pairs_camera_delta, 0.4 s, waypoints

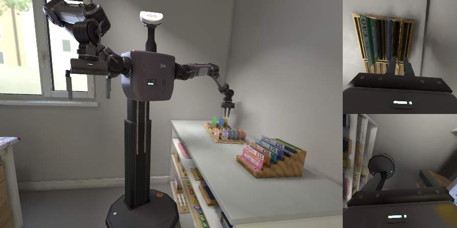R -287 -65 595, -5 98 19, -81 8 -58, 110. L 515 14 1565, -5 98 19, 100 5 -1, 20. Base. Camera 1198, 4 -98 -19

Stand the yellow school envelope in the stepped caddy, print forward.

R: position x=+0 y=+1 z=-2 rotation rx=+0.2 ry=+0.0 rz=+0.0 | L: position x=-6 y=+30 z=+5 rotation rx=+0.1 ry=+0.0 rz=+0.0
